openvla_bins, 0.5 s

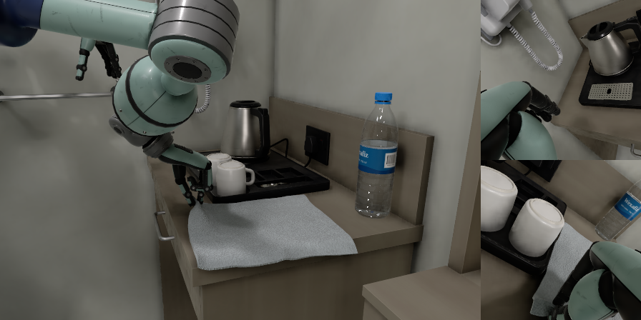R -96 83 799, 8 95 30, 96 -15 22, 0, tips 15 38 125, 16 55 127, 6 43 72, -10 40 64. L -337 -206 891, 0 96 27, -44 25 -86, 96, tips 15 12 123, 21 -106 124, 4 -106 125, -13 -107 122. Camera 1135, 0 -96 -27

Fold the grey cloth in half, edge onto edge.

130 123 127 128 128 128 1 128 128 128 128 128 128 128 128 124 128 128 124 128 128 128 128 128 128 255 128 128 128 128 128 128 128 128 128 128 128 128
